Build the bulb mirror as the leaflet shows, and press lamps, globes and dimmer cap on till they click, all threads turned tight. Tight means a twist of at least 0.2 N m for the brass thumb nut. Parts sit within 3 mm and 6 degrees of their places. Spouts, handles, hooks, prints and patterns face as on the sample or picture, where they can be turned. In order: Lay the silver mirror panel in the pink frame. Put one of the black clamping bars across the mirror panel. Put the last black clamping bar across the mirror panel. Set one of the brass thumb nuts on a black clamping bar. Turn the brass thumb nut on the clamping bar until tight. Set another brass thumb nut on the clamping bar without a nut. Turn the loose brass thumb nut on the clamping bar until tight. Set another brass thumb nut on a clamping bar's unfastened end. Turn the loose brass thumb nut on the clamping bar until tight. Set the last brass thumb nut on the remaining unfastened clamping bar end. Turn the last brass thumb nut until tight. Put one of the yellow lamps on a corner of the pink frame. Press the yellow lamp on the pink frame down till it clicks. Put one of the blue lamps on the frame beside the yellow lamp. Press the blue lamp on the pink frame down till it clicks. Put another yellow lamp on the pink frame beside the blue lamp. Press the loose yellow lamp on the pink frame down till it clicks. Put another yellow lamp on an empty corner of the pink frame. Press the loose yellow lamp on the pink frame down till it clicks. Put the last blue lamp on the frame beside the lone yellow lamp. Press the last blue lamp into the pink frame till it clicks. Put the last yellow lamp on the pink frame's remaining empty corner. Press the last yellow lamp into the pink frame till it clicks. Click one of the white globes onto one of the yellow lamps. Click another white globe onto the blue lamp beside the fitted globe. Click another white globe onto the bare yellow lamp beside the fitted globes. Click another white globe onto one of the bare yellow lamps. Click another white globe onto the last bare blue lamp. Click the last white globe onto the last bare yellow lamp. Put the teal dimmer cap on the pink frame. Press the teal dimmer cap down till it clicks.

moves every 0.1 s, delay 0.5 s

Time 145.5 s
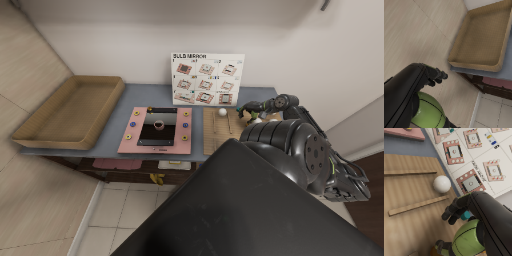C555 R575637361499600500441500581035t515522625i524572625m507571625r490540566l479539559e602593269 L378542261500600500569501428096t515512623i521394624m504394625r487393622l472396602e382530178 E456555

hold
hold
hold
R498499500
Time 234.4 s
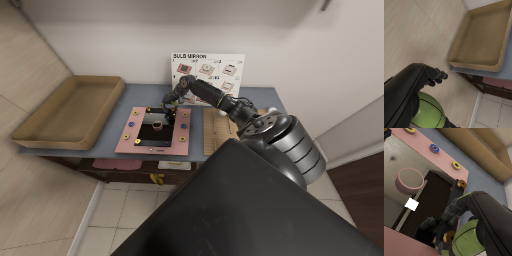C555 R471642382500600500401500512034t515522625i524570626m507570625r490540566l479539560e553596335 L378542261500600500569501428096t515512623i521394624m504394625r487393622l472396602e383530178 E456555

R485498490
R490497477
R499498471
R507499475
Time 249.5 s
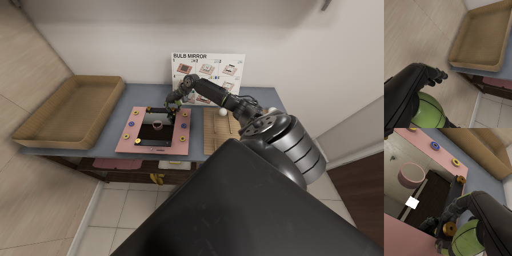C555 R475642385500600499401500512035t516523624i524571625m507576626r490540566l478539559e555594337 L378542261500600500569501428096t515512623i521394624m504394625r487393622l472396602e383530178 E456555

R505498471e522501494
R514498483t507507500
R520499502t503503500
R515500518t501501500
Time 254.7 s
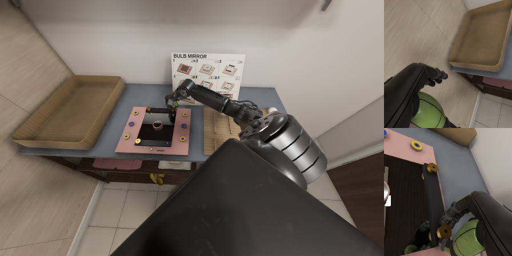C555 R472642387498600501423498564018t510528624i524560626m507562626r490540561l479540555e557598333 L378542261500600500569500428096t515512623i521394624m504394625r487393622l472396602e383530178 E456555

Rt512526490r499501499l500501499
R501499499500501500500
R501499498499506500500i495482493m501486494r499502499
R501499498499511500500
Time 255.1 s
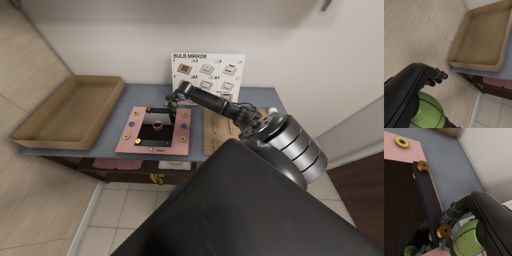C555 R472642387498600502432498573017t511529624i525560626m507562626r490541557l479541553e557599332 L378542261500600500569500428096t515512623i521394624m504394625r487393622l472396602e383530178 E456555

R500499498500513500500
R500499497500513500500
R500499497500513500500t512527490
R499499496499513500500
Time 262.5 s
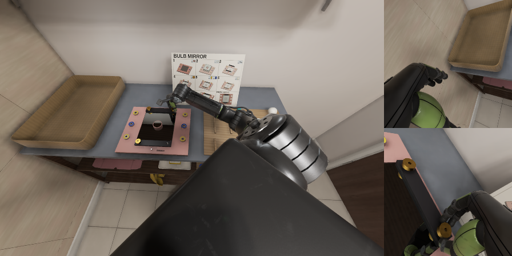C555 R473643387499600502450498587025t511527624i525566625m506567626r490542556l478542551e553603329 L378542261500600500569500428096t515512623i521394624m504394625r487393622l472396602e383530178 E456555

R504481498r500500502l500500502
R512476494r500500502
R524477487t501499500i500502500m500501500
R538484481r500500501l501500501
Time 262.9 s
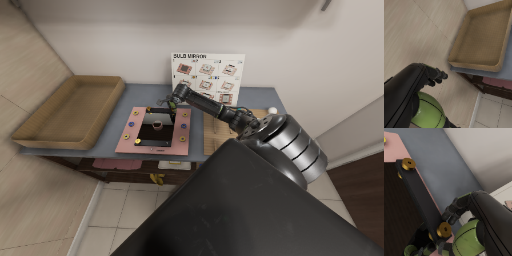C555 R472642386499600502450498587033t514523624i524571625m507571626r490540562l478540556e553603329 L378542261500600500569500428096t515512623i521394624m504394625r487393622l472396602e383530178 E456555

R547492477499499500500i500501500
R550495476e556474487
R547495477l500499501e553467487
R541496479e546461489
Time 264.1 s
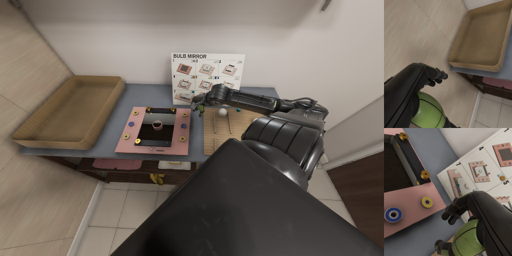C555 R511629366499600501449498586035t515522624i524572625m507572626r490540566l479539560e594580318 L378542261500600500569500428096t515512623i521394624m504394625r487393622l472396602e382530178 E456555

R550502474e491519429
R550504473499499499500e485516434
R549505473e479514441
R548505474e475513450
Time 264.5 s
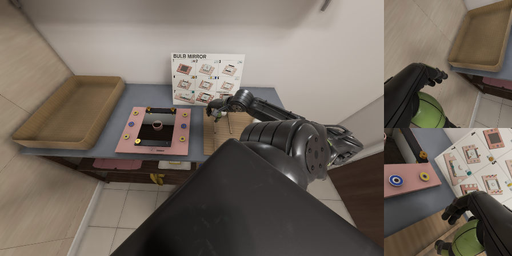C555 R531628356499600501448498585035t515522624i524572625m507572626r490540566l479539560e604584293 L378542261500600500569500428096t515512623i521394624m504394625r487393622l472396602e382531178 E456555

R549505474e479506458
R549505474499499499500e487496465
R549505475e485500473
R548505475e480509481
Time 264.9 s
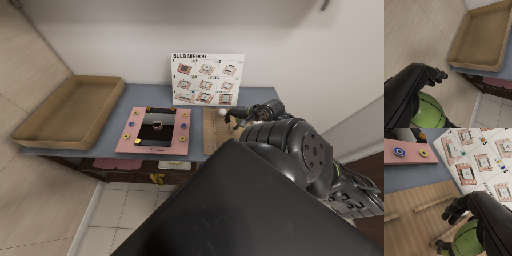C555 R552629345499600501447499585035t515522624i524572625m507572626r490540566l479539560e602592261 L378542261500600500569501428096t515512623i521394624m504394625r487393622l472396602e382531178 E456555

R545508476e483508486
R540510479499499499500e486509493
R529515485e490509498
R518519490e493506499
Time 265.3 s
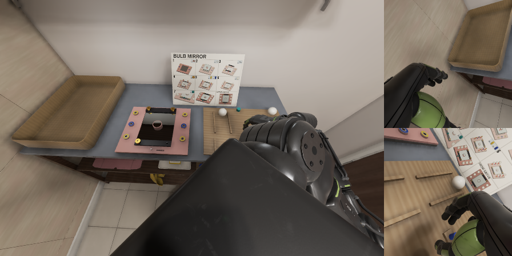C555 R574631333500600500447499585035t515522624i524572625m507572626r490540566l479539560e593594242 L378542261500600500569501428096t515512623i521394624m504394625r487393622l472396602e382531179 E456555

R510515495
R504508499
R501503500
hold
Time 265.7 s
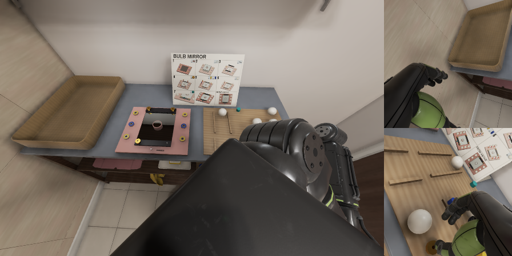C555 R593635323500600500446500584035t515522624i524572625m507572626r490540566l479539560e585598236 L378542261499600500569501428096t515512623i521394624m504394625r487393622l472396602e382531179 E456555

hold
R499500501
hold
R499504502
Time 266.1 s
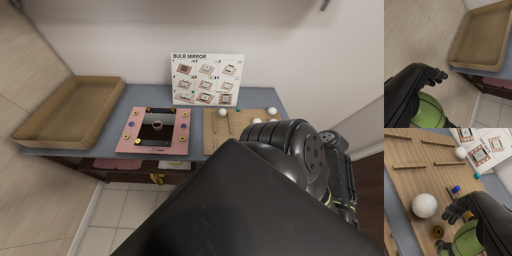C555 R597640321500600500446500584035t515522624i524572625m507572626r490540566l479539560e583600235 L378542261499600500569501428096t515512623i521394624m504394625r487393622l472396602e382531179 E456555

R499508502500499500500
R499512502
R500513502
R500510502
R499506501
hold
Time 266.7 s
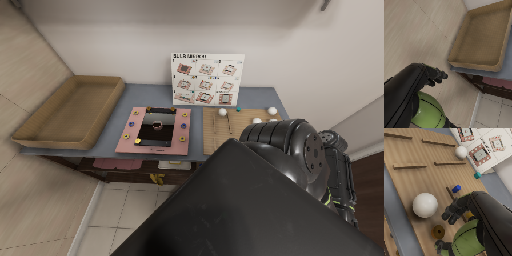C555 R597641322500600500446500584035t515522624i524572625m507572626r490540566l479539560e583600235 L378542261499600500569501428096t515512623i521394624m504394625r487393622l472396602e382531179 E456555

hold
Rt500505500i500495500m500494500
hold
Rt500505500i500495500m500494499
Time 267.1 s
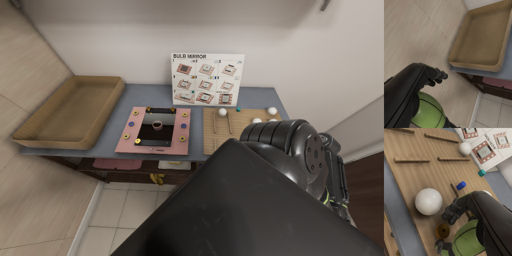C555 R597646322500600500445500584035t515522624i524572625m507572626r490540566l479539560e582602236 L378542261499600500569501428096t515512623i521394624m504394625r487393622l472396602e382531179 E456555

Rt500505500i500495500m500494499
Ri500495500m500494500
Rt499500500i500495500m499500500
Rt500502500i500499500m500499500
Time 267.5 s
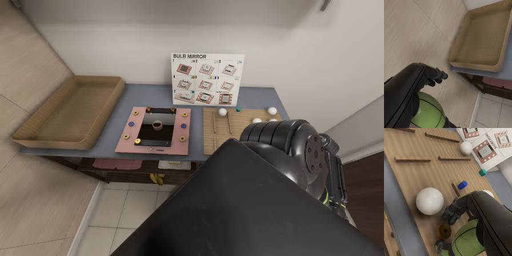C555 R596647322500600500445500584033t515523624i524571625m507570626r490540566l479539560e581602236 L378542261499600500569501428096t515512623i521394624m504394625r487393622l472396602e382531179 E456555

Rt500508498i499498499m500497498r500500499l500501499
Rt501514497i499497499m500494498r500500497l501500497
Rt501511497m500495498
Ri499495498r500500497l501501497
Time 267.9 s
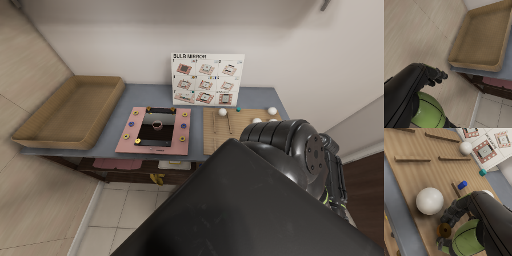C555 R596647322500600500445500584022t515527625i524564626m507564626r490540566l479539560e581602236 L378542261499600500569501428096t515512623i521394624m504394625r487393622l472396602e382531179 E456555

Rr500500497l501501497
Ri499495499m500494498
Rr500500497l500500498
hold
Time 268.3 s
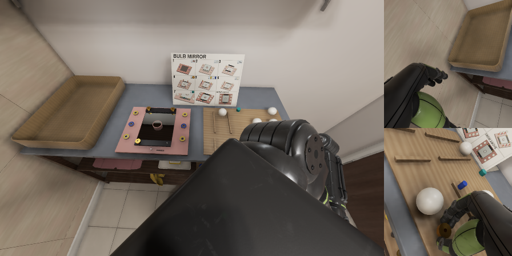C555 R596647322500600500445500584020t515528625i524564625m506563625r490540565l479539559e581602236 L378542261499600500569501428096t515512623i521394624m504394625r487393622l472396602e382531179 E456555

Rr500501497l500500498
hold
R499500501
R499500502m499495498r499501498l500501498
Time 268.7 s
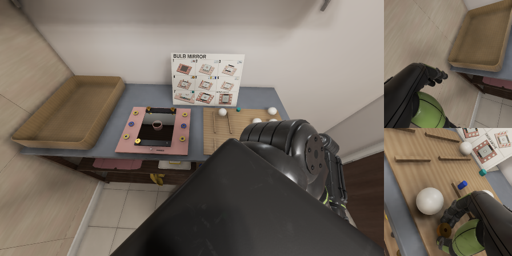C555 R596647322500600500445500584020t515529624i524564625m507563625r490540561l479540555e581602236 L378542261499600500569501428096t515512623i521394624m504394625r487393622l472396602e382531179 E456555

hold
hold
Rr500502499l500501499
hold
R500497500
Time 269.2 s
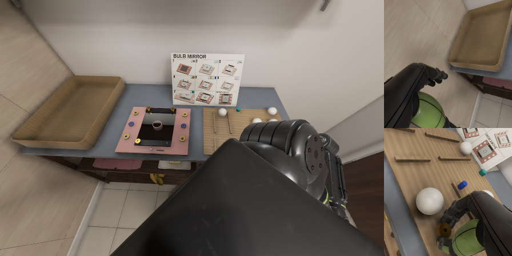C555 R596647322500600500445500584020t515528624i524563626m507563625r490541558l479540553e581602236 L378542261499600500569501428096t515512623i521394624m504394625r487393622l472396602e382531179 E456555

R500492500500499500500
R499483501500498500500
R498471501500496501500
R493468501500492501500
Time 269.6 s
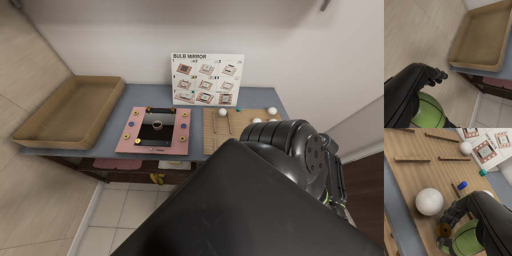C555 R596647323500600500445500584020t515528624i523563626m506563625r490543556l478541551e581602237 L378542261499600500569501428096t515512623i521394624m504394625r487393622l472396602e382531179 E456555

R484474502500489500500
R475483503500486500500t501511497i500495498
R467491503500483500500t501513497i499494498m500494498
R463495503500482500500t501511497m500495498
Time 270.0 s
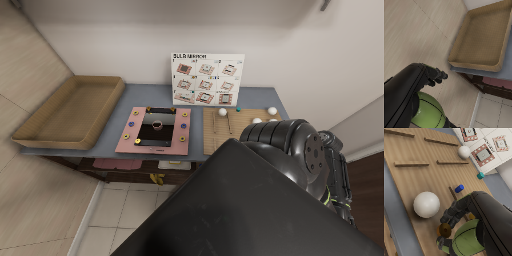C555 R596642323500600500443500582020t515528624i523563626m506563625r490543556l478542550e583601236 L378542261499600500569501428096t515512623i521394624m504394625r487393622l472396602e382531179 E456555

R462496503500482500500t501510498i499495499
R462496503500482501500
R461496503500481501500
R461496503500481500500
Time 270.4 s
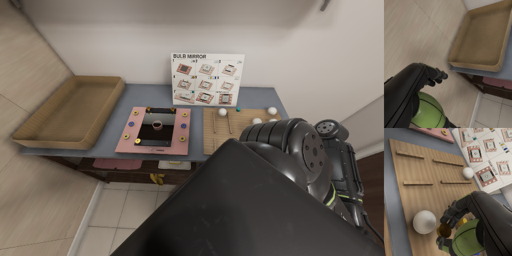C555 R588632323500600500429500570020t515529624i524563625m506563625r490543556l478542550e588597237 L378542261499600500569501428096t515512623i521394624m504394625r487393622l472396602e382531179 E456555

R462496503500481500500e506506522
R462496503500482501500
R462496503500482501500
R462496503500482500500
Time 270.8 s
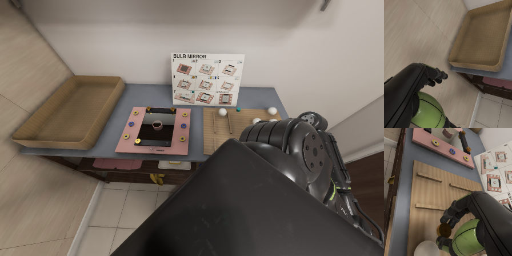C555 R571630324500600500412500548020t515529625i524563626m506563625r490543556l478542550e590597242 L378542261499600500569501428096t515512623i521394624m504394625r487393622l472396602e382531179 E456555

R462496503500482500500
R462497502500481501500
R461497502500481501500t501511497
R461498502500482501500t501513497i499494498
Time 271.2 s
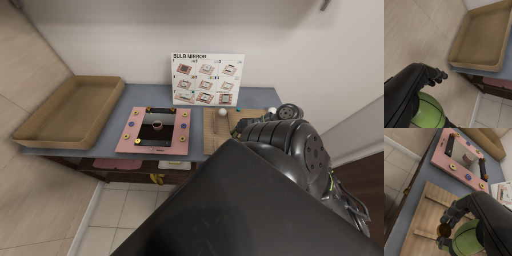C555 R554629325500600500402500521020t515529625i524563626m506563625r490543556l478542550e593599252 L378542261499600500569501428096t515512623i521394624m504394625r487393622l472396602e382531178 E456555

R462499502500482501500t501514496i499493498m500494498
R462500502500482501500
R462501502500482500500
R461502502500482500500
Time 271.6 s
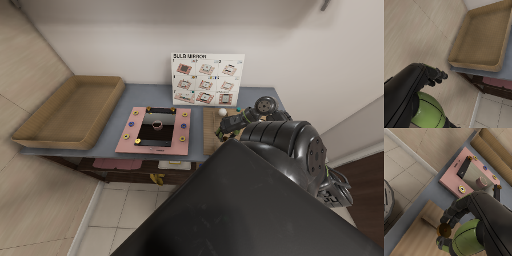C555 R538628326500600500400500492020t515529625i524563626m506563625r490543556l478542550e596601267 L378542261499600500569501428096t515512623i521394624m504394625r487393622l472396602e382531178 E456555

R461502502500481501500
R462502502500481501500e472504542
R462502501500482501500
R462502501500482501500
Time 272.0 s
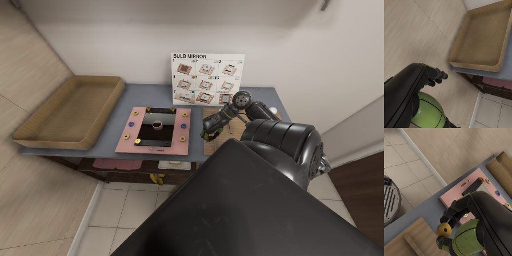C555 R521628326500600500406500465019t515529624i524563626m506563625r490543556l478542550e594601287 L378542261499600500569501428096t515512623i521394624m504394625r487393622l472396602e382531178 E456555

R462501500500481501500
R462501500500481501500
R462502500500482501500
R462502500500482501500
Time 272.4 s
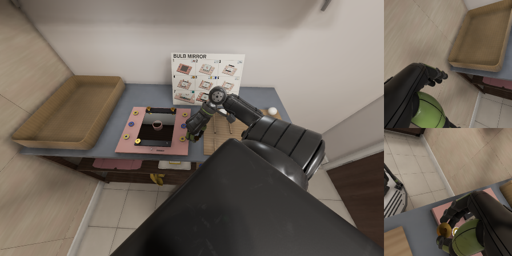C555 R504630327501600500420501440019t516529624i524563626m506563625r490543556l478542550e585601308 L378542261499600500569501428096t515512623i521394624m504394625r487393622l472396602e382530178 E456555

R462502501501482501500e454497520
R466503501501484501500e460492519
R471505500500487500500e466491514
R479505500500491500500e476493509
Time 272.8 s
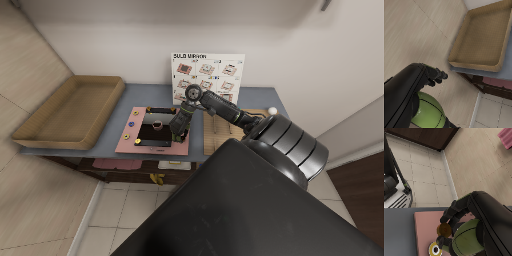C555 R488631328501600500440500420019t516529624i524563626m506563625r490543556l478542550e567604322 L378542261499600500569500428096t515512623i521394624m504394625r487393622l472396602e383530178 E456555

R488503500500495501500
R496502500t500511497i499494498m500494498
R500500500t500509498m500495499
Ri499495498m500495498
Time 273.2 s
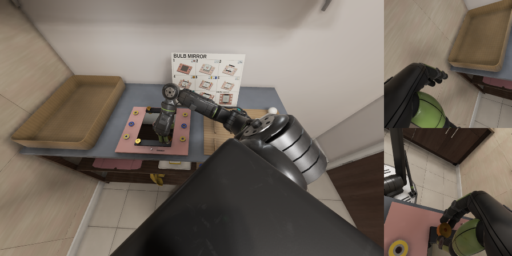C555 R472633329500600500462500408019t516529624i524563626m506563625r490543556l478542550e547604330 L378542261500600500569500428096t515512623i521394624m504394625r487393622l472396602e383530178 E456555

hold
hold
hold
hold
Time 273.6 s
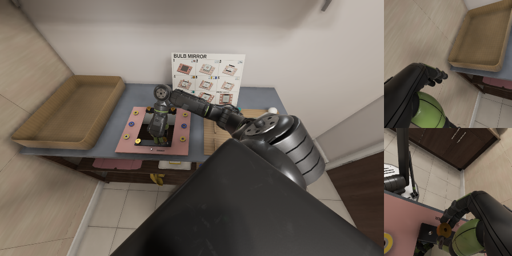C555 R467635329500600499468500405019t515529624i524563625m506563626r490543556l478542550e540602332 L378542261500600500569500428096t515512623i521394624m504394625r487393622l472396602e383530178 E456555

R502498499
hold
hold
hold
R503502499
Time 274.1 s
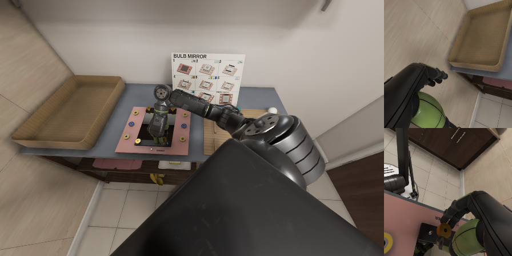C555 R467635329500600499468499405020t515528625i524563625m506563625r490543556l478542550e540602332 L378542261500600500569500428096t515512623i521394624m504394625r487393622l472396602e383530178 E456555

R504505499
R506509500
R507512500
R505511500
R503508500
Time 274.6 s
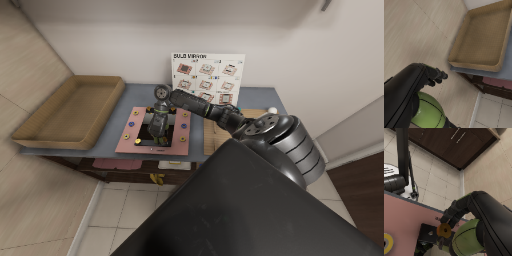C555 R468635329500600499468499405020t515528625i524563625m506563625r490543556l478542550e540602332 L378542261500600500569500428096t515512623i521394624m504394625r487393622l472396602e383530178 E456555

R501505499
R501503499
Rt501511497
hold
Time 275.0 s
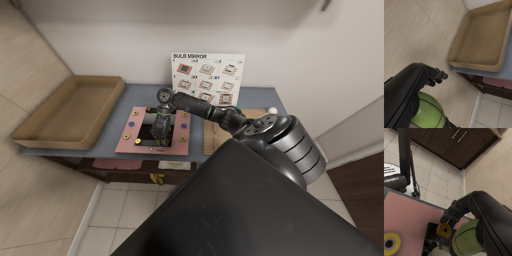C555 R470640329500600499468499405020t515528625i524563625m506563625r490543556l478542550e542603331 L378542261500600500569500428096t515512623i521394624m504394625r487393622l472396602e383530178 E456555

Rt502513497i499494499m500494498
hold
R501500500501501500500t502513496
R501500500501508500500m500493497
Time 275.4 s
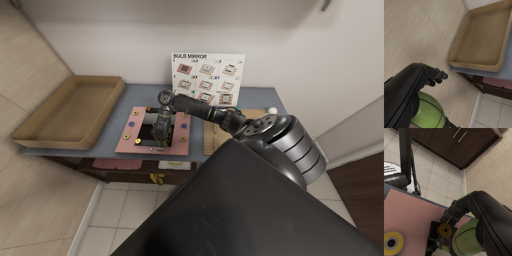C555 R470642329500600499468499405020t515529625i524563625m506563625r490543556l478542550e543604331 L378542261500600500569500428096t515512623i521394624m504394625r487393622l472396602e383531178 E456555

R501500500500517500500i499493498
R501500500500531500500
R502500501500542500500t501510498i499495499m500495499
R502500501500540500500t500503500i500499500m500498500
R502500501500531500500t500499500i500501500m500501500
R501500501500517501500t500497500i500503500m500503500
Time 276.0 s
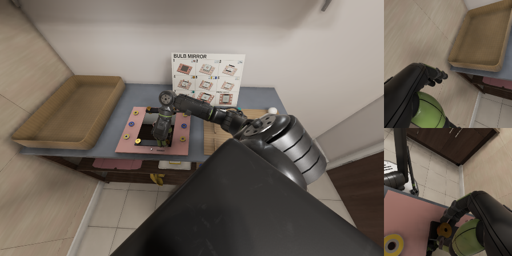C555 R470642329500600500460500408019t515529624i524563626m506563625r490543556l478542550e544604330 L378542261500600500569500428096t515512623i521394624m504394625r487393622l472396602e383531178 E456555

Rt501495500i500505500m500505500
Rt501492499i499509499m500508499r500498504l500499504
R501499500t500495500m500506499l500499503
Ri500504500r500498507l501498506
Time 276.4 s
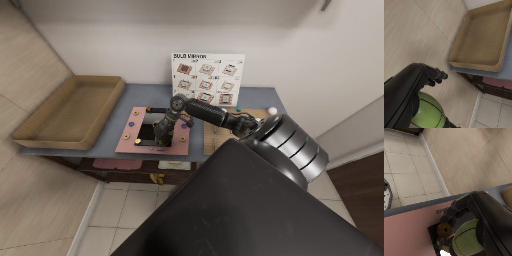C555 R470642329501600500418500442021t515528625i524564626m506564626r490543556l478542550e556606325 L378542261500600500569501428096t515512623i521394624m504394625r487393622l472396602e383531178 E456555

R498499503t500501500i500499500m500499500r500499504l500499502
R490501510t500502500r500500504l500500502
R487502507i500498500r500500502l500500502
R493501490r500500502
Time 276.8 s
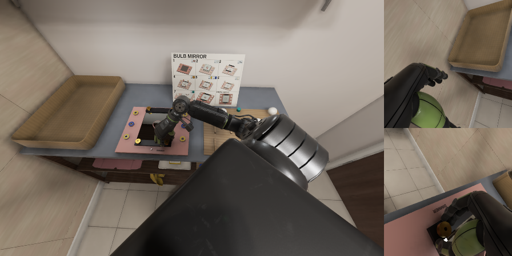C555 R470642329500600500413500451034t515522624i524571625m506571625r490542558l478541552e559607323 L378542261500600500569500428096t515512623i521394624m504394625r487393622l472396602e383530178 E456555

R505499478r500500502
R517499476l501500502
R522499484500501500500t505504500r500499501
R518498502t504505500
